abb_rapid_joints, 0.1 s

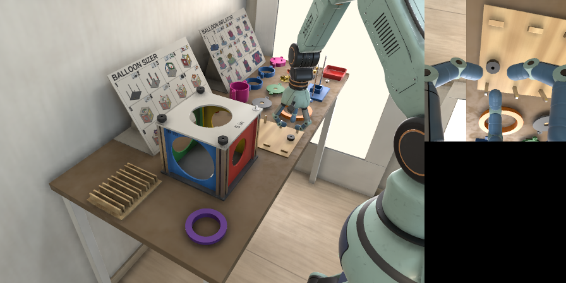R joints 44 38 106 11 31 -32, 327 -344 80, 0 1 -100, 93 -37 -1, 34, tips 0 -25 132, 21 12 132, -22 13 133. Torso joints 280. Base. Camera 101 562 690, 41 -68 -60, -86 -51 0
MoveAbsJ [44.5,38.2,105.9,10.9,31.5,-31.9], vmax, fine, tool0;
g_MoveTo 34.3;
Set_thumb [0.0,-25.3,132.3];
Set_index [21.4,12.4,132.4];
Set_middle [-21.9,12.9,132.7];
Set_torso [280.0];
Set_base [0.0,0.0,0.0];

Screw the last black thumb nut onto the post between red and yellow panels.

MoveAbsJ [45.9,42.6,103.7,11.7,29.0,-37.7], vmax, fine, tool0;
g_MoveTo 34.6;
Set_thumb [0.0,-25.4,132.3];
Set_index [21.5,11.7,132.0];
Set_middle [-21.2,12.4,132.8];
Set_base [0.0,-0.2,0.0];
